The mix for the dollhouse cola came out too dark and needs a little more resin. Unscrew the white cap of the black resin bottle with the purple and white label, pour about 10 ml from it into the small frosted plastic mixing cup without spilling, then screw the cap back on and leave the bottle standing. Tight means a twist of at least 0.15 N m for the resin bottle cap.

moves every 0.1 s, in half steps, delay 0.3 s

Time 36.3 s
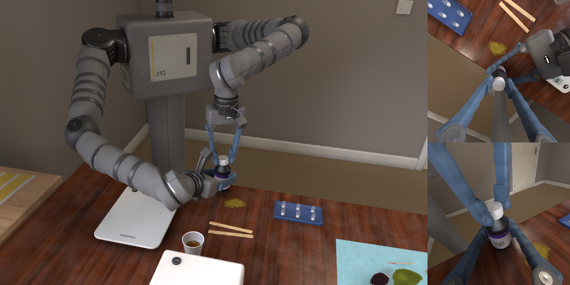C529 R514655471554534577582500443040e412624470 L511641466500600500402500478028e564563529

hold
hold
hold
hold
R494496492 L500492500
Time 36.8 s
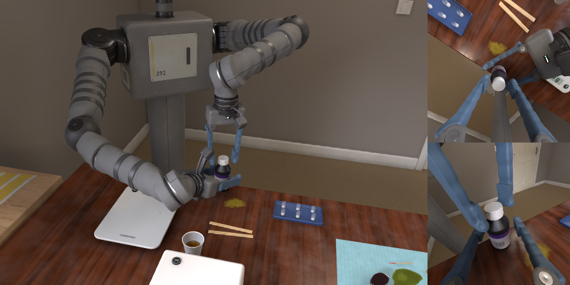C529 R514655471553534577582500443072e412624470 L511641466500600500402500479048e563563529

R486490478500500500503 L500474500500502500500
R473480461500500500505 L501452503500502500504
R463472447 L504428506
R455462438500500500509 L511412512500500500508
R453450433 L519400519
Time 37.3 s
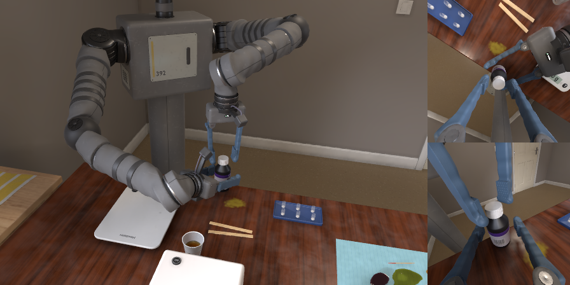C529 R512654468553534577582500443072e412622469 L511637466500600500402500479048e563561530

R453442433500500500503 L526400530500500500504
R459438440 L533408534
R466442450 L534424537
R475446462 L533444534
R483458475 L526462528
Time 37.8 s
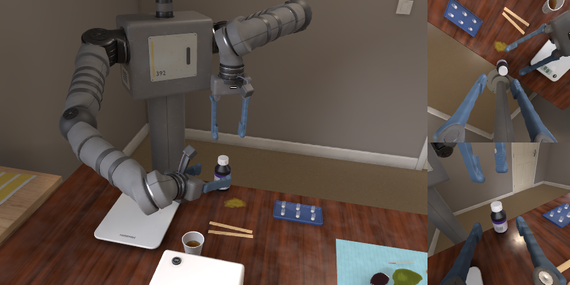C529 R502643454553534577582500443084e412612465 L515617471500600499402500479060e566549537

R490476486 L515480518
R496490494500500500503
hold
R500500500
hold
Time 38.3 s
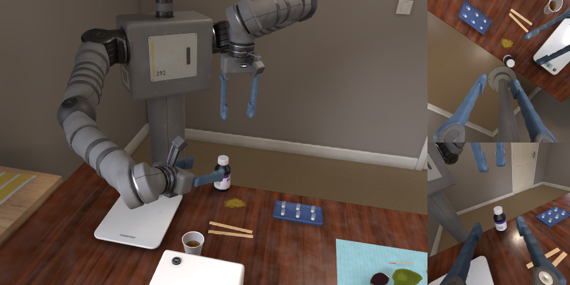C529 R499635448553534577582500443084e413606464 L520609476500600499402500479060e570544543

hold
hold
hold
hold
hold
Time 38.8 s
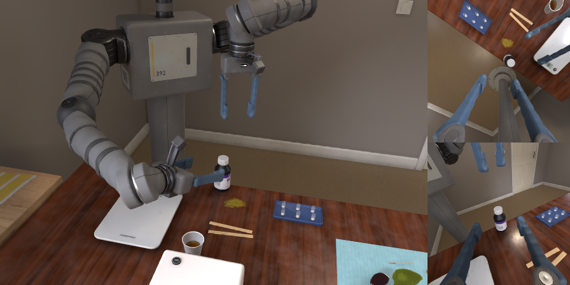C529 R499635448554534577582500443087e412607464 L520609476500600500402500479060e570544543

hold
hold
hold
hold
hold
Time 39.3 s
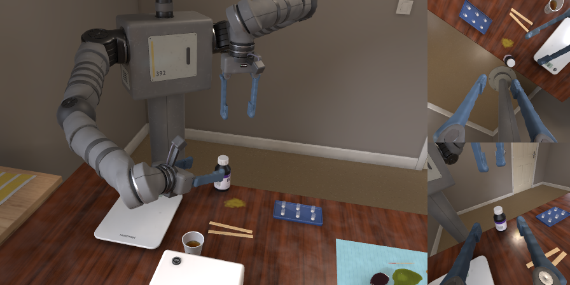C529 R499635448554534577582500443087e412607464 L520609476500600500402500479060e570544543

hold
hold
hold
hold
hold
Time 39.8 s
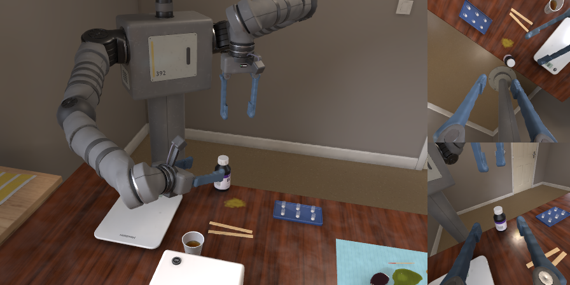C529 R499635448553534577582500443087e412607464 L520609476500600500402500479060e570544543

hold
hold
hold
hold
hold
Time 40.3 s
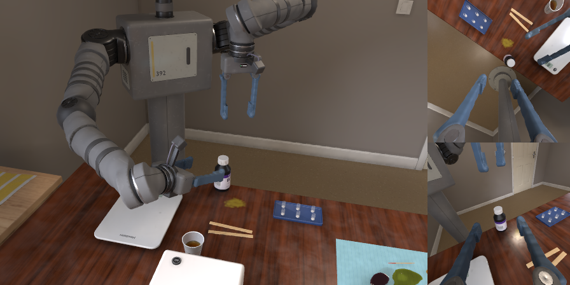C529 R499635448553534577582500443087e412607464 L520609476500600500402500479060e570544543

done
